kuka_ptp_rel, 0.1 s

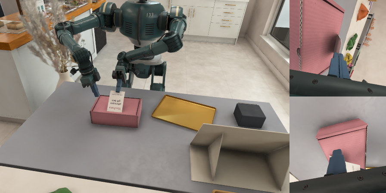R joints 84 33 -91 77 -83 76 -50, 545 -137 149, -1 24 -97, -100 -4 0, 0. L joints 88 0 -117 103 -154 92 31, 488 -42 147, 86 5 -50, 50 3 87, 0. Torso joints 410. Base. Camera 1355 222 720, -82 -12 -56, -16 99 3

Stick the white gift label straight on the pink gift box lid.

R: PTP_REL {A1 -0.39, A2 -2.44, A3 -0.22, A4 -1.59, A5 -0.38, A6 -0.59, A7 0.81}
R: GRIP(0.1)
L: PTP_REL {A1 -1.45, A2 -0.60, A3 -0.86, A4 -0.70, A5 -1.12, A6 0.24, A7 0.75}
SET_torso({t1 1.7})
